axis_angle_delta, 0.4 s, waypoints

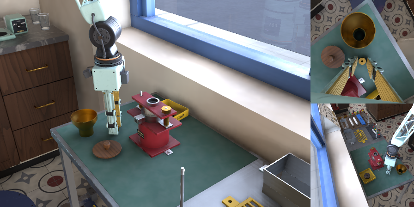R 513 -447 28, 0 0 -100, 67 74 0, 39. Base. Camera 67 -1357 677, 49 72 -49, 82 -57 -2

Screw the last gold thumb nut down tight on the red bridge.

position: 0.0 0.0 0.0; gripper: 0.0
base: 0.0 0.0 0.0
